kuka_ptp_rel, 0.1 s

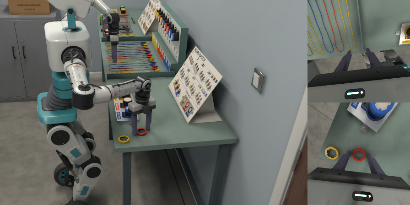R joints 109 95 -116 120 85 -85 -82, 320 -441 15, 0 0 -100, 96 30 0, 67. L joints 137 47 -126 130 -65 73 -119, 330 194 131, 0 0 -100, -13 -99 0, 60. Torso joints 339. Base. Camera -80 -1683 937, 30 81 -50, 95 -32 5

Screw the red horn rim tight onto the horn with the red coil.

R: GRIP(27.0)
